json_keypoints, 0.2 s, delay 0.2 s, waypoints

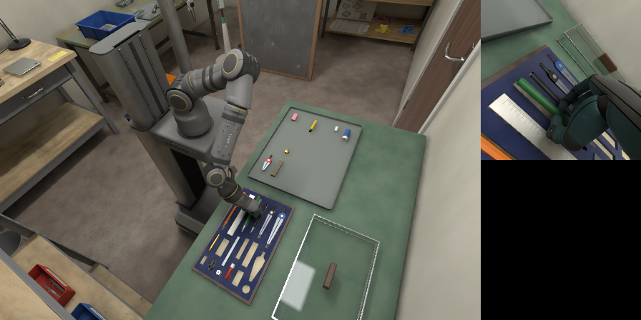R 410 -194 20, 0 -1 -100, 100 0 0, 1, tips 15 28 91, 16 47 92, 6 38 54. Base. Camera 628 -493 799, -37 49 -79, 87 49 -11
{"arm": {"points": [409.7, -193.0, 140.3, 399.0, -193.7, 20.3, 420.1, -193.8, 20.3], "thumb": [14.6, 28.4, 90.9], "index": [15.9, 46.5, 91.6], "middle": [5.7, 37.6, 54.4]}, "base": [0.0, 0.0, 0.000]}

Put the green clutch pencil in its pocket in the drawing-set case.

{"arm": {"points": [411.5, -192.0, 138.3, 400.9, -192.3, 18.3, 421.7, -193.2, 18.3], "thumb": [15.4, 31.2, 89.0], "index": [16.2, 43.4, 89.8], "middle": [5.7, 37.6, 54.3]}, "base": [0.4, -0.4, 0.000]}
